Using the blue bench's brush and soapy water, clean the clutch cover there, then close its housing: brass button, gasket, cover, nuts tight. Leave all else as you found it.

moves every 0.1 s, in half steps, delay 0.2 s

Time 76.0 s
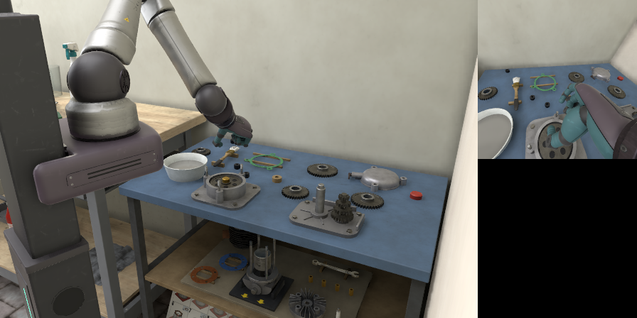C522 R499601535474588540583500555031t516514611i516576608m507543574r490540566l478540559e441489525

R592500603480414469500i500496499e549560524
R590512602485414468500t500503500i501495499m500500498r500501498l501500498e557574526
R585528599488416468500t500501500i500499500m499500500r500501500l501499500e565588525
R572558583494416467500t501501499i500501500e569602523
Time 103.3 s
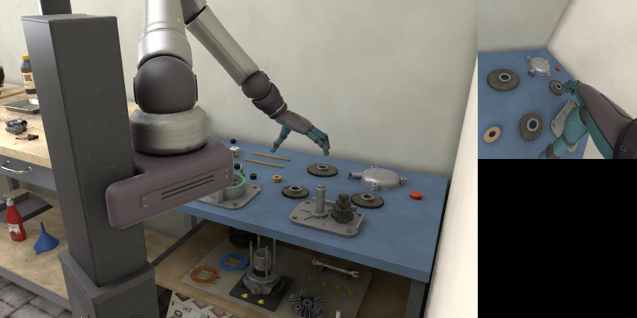C522 R549604523506600506599495491096t515473614i521621614m504621616r488622612l472618591e460487502

R629498541497464501500
R628496543497464501500
R628496543497464501500
R628498543497464501500
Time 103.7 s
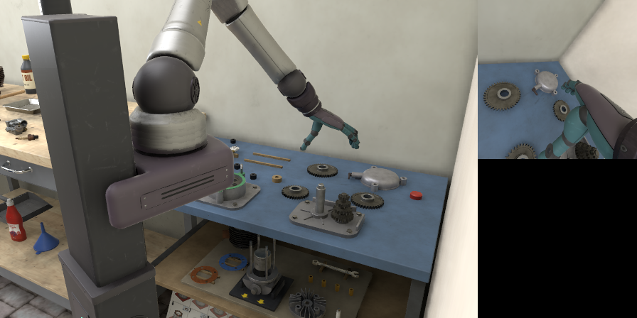C522 R571604531503600505599496512096t515473614i521621614m504621616r488622612l472618591e485487501

R628502543497466501500
R627508545497466501500e670552412
R622526541497466501500
R611546536497466501500
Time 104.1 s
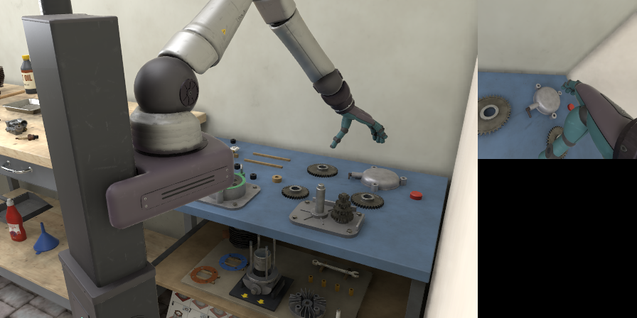C522 R593604538501600503594498533096t515473614i521621614m504621616r488622612l472618591e512489491

R585572524498472499500
R556586516500478500500
R526582508
R507568504500494500500
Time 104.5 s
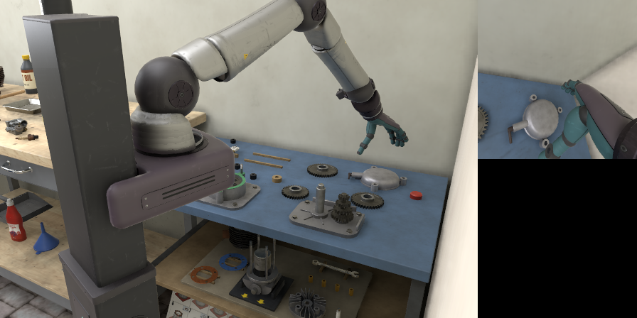C522 R611613544501600500587499550096t515473614i521621614m504621616r488622612l472618591e537504478

R499546502
R497528501
R497514501
hold
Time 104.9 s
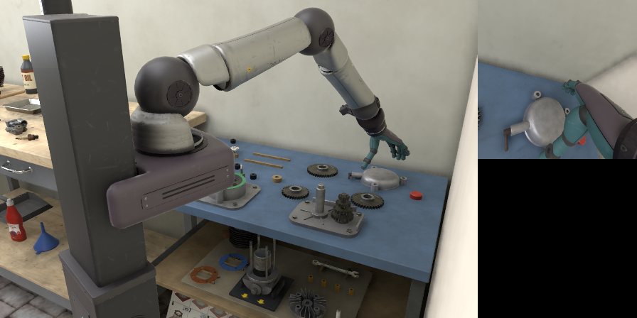C522 R613623545501600500584499554096t515473614i521621614m504621616r488622612l472618591e542517477

hold
hold
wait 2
R497498498
R496498499
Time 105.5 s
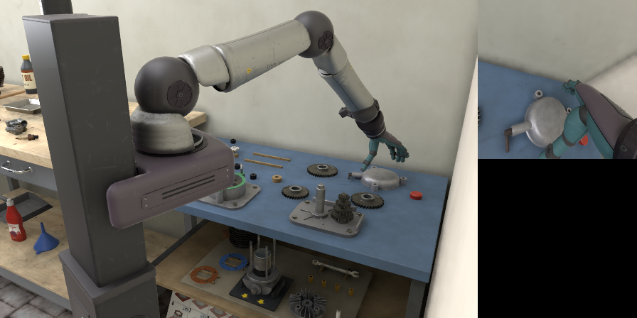C522 R613625545501600500584499554096t515473614i521621614m504621616r488622612l472618591e542518478

hold
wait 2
R498512496501498498500
R498526496
R498538496
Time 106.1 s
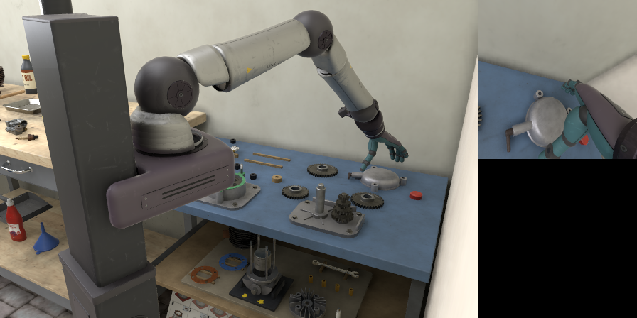C522 R613625545501600500584499554096t515473614i521621614m504621616r488622612l472618591e542518478

R498540499
R498538499
R497536498
R499526497
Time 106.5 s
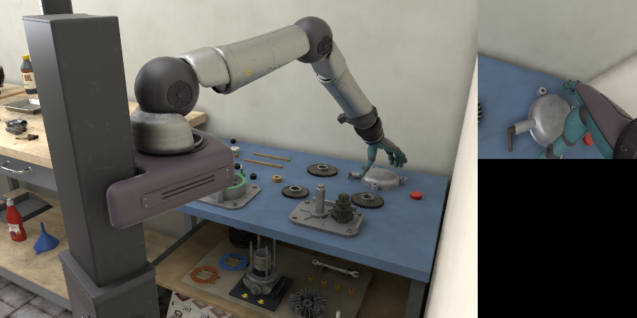C522 R613631545501600500584498554096t515473614i521621614m504621616r488622612l472618591e542522480

R499518497
hold
hold
hold
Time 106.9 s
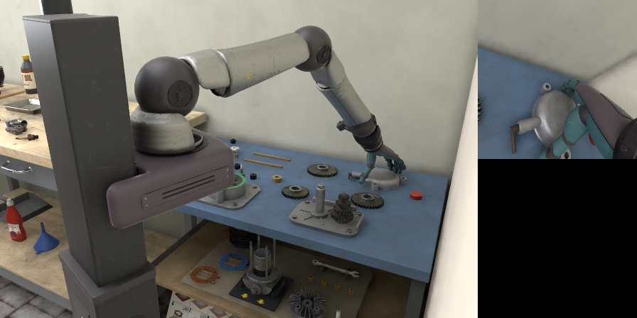C522 R613636545501600501584499554096t515473614i521621614m504621616r488622612l472618591e542526481

hold
Rt500505504i500496503m500495504r500494504l500497503
hold
Ri500496503m500495504l500497503
Rt501503501i500496503m500494503r500495503l500496504
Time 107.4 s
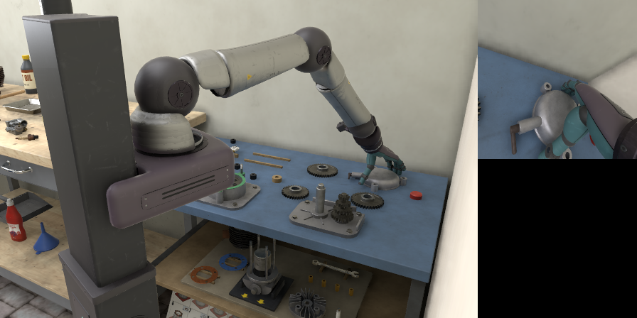C522 R613636545502600501584498554096t515475616i521619616m504619618r488620614l472617593e542527481

Ri500496503m500494503r500495503l500495504
Ri500496503m500494503l500495504
Rt500496497i500495503m500500499r500496503l500493505
Ri500494503r500496503l500492505
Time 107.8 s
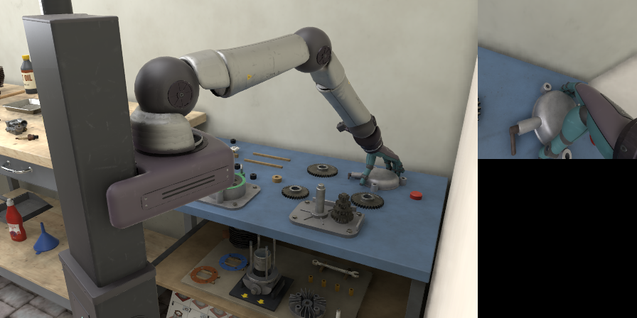C522 R613636545502600501584498554096t515479618i521615619m504613621r488614617l472612597e542527481

Ri500494503m500503498r500495503
Ri500495503r500494502
Rt500502501i500499500r500498501l500504498
Rt500509505i500496501m500498501
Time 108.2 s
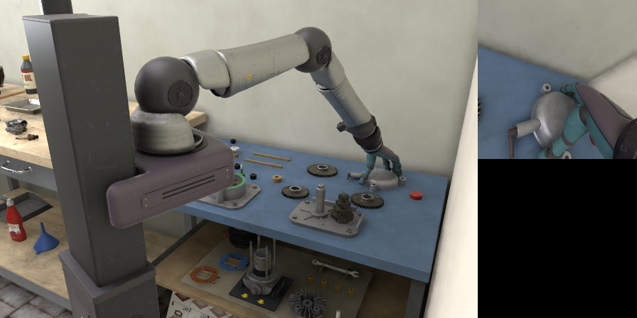C522 R613636545502600501584498554096t515475615i521608623m504613621r488608621l472600605e542527481

Rt500518507i500492501m500495501l500504498
Rt501523508i500489503m500493502
Rt500519505i499487503r500496501
Ri499483504m500495501r500493502
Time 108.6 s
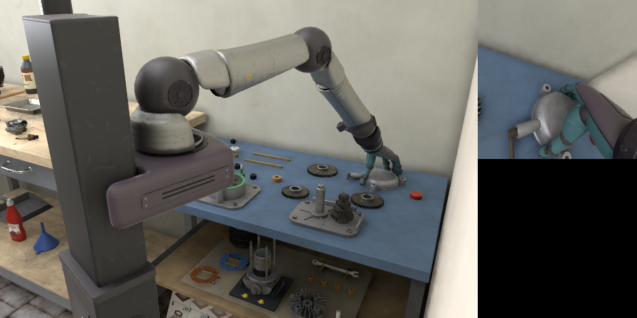C522 R612636545501600500584499554096t516483620i521607623m504611621r488608622l472604602e542527481

Rt499518503i499479506m500491503r500492502l500498501
Rt498518503
Rt497518503
hold
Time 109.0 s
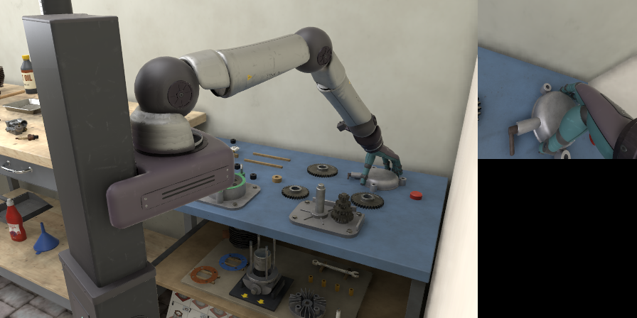C522 R613636545501600500584499554096t517485621i521609623m504610622r487607622l472603603e543527480

Rt496518503i499478506r501494501l499504498
Rt497515503i499487504l497506496
Rt498515503m500493501l496503498
Ri500488504r501495501l496503498
Rl497503498
Rl498503498
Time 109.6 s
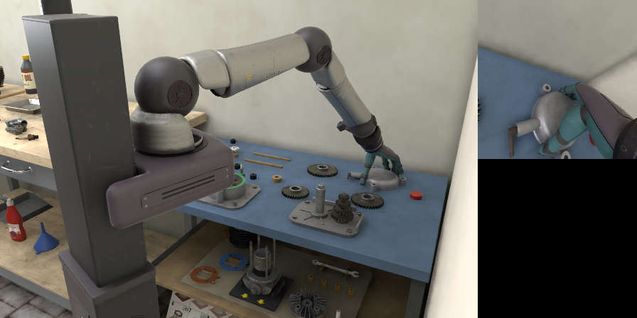C522 R613636545502600501584498554096t516483621i521608623m504609623r487606622l470605602e542527480

Rt499517503i499492503l499503498
Rm500494501l499503498
Rt499516503
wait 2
R498492496
R498480496
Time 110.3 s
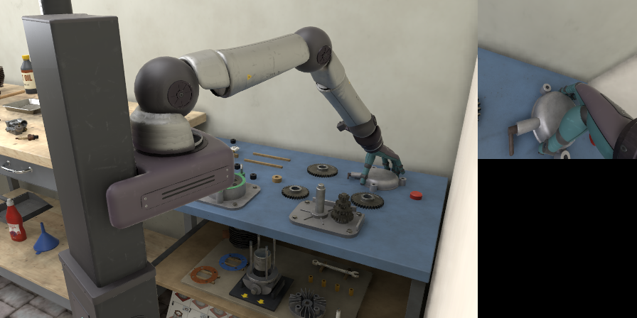C522 R613636545501600501584498554096t517484621i521609623m504610623r487607622l467607600e542527480

R499466497500500500500
R500448500500498500500
R497428498500492500500
R491410496500484500500
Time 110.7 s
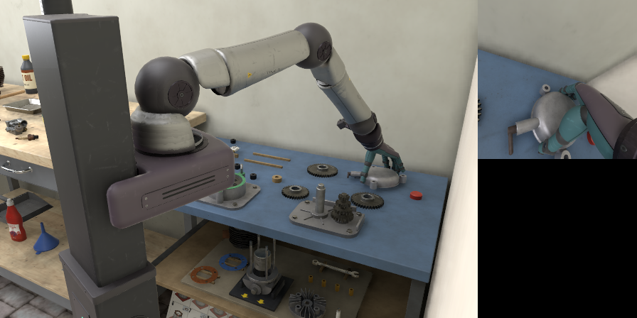C522 R613633545501600501584499554096t517484621i521609623m503610623r487607622l467607600e542524480

R468398490500464500500
R441398487500442500500
R411416481500424500500
R392438478500414500500e559500337
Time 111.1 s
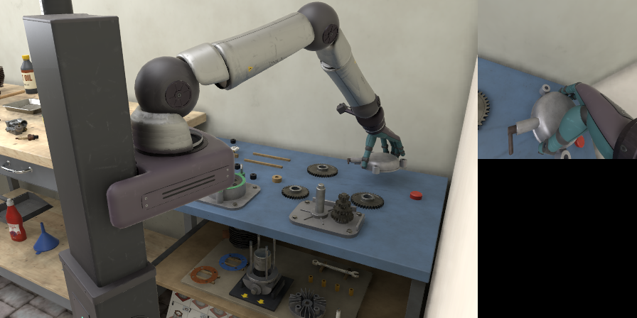C522 R611621545501600501579499562096t517484621i521609623m503610623r487607622l467607600e544514474

R379462476502410501500e556538342
R374478475502408501500
R371488476502408501500
R369492476502408501500
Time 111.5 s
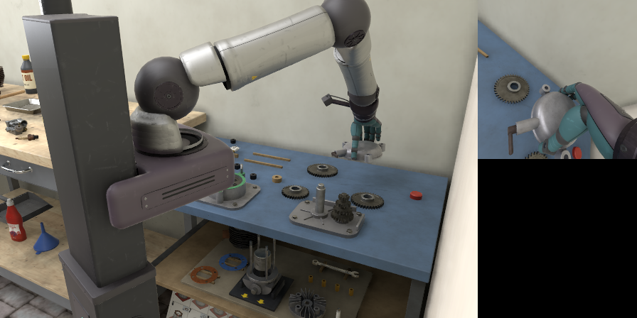C522 R592610541501600500536499593096t517484621i521609623m503610623r487607622l467607600e552509449

R367496475502408501500
R367498475502408501500
R368498474502408501500e510568478
R368498474501408503500e507558497
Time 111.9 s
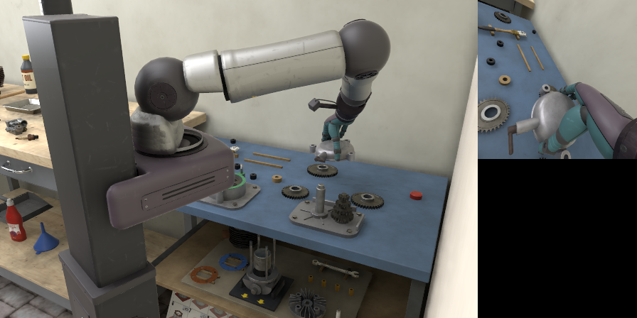C522 R570609537501600501483499599096t517484621i521609623m503610623r487607622l467607600e557521432

R365500474499408502500e505552511
R365500474499408502500e503538528
R365500474499408502500
R365500474499408502500
